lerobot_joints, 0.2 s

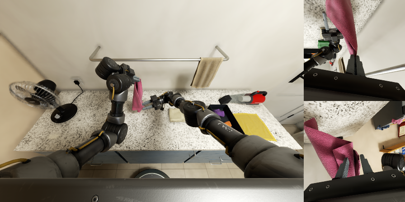R joints 60 -4 -107 15 -1 81 60, 581 64 435, -29 94 -17, -96 -29 6, 34. L joints 40 -11 -12 109 49 -114 -102, 620 88 655, 53 -49 -69, 85 32 43, 3. Torso joints 936. Base. Head 0 50. Camera 127 0 1041, 64 0 -77, 0 -100 0
{"right_j1.pos": 59.7, "right_j2.pos": -4.3, "right_j3.pos": -107.0, "right_j4.pos": 15.0, "right_j5.pos": -1.1, "right_j6.pos": 80.7, "right_j7.pos": 60.3, "right_grip.pos": 31, "left_j1.pos": 39.8, "left_j2.pos": -11.3, "left_j3.pos": -12.2, "left_j4.pos": 108.8, "left_j5.pos": 49.1, "left_j6.pos": -114.5, "left_j7.pos": -101.6, "left_grip.pos": 2, "t1.pos": 936.4, "forward.pos": 0.0, "left.pos": 0.0, "turn_left.pos": 0.0, "pan.pos": 0.1, "tilt.pos": 50.0}

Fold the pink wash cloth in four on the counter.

{"right_j1.pos": 59.6, "right_j2.pos": -4.3, "right_j3.pos": -107.0, "right_j4.pos": 14.9, "right_j5.pos": -1.1, "right_j6.pos": 80.8, "right_j7.pos": 60.3, "right_grip.pos": 31, "left_j1.pos": 39.9, "left_j2.pos": -11.3, "left_j3.pos": -12.2, "left_j4.pos": 108.8, "left_j5.pos": 49.1, "left_j6.pos": -114.6, "left_j7.pos": -101.6, "left_grip.pos": 2, "t1.pos": 936.5, "forward.pos": 0.1, "left.pos": 0.0, "turn_left.pos": 0.0, "pan.pos": 0.2, "tilt.pos": 50.0}
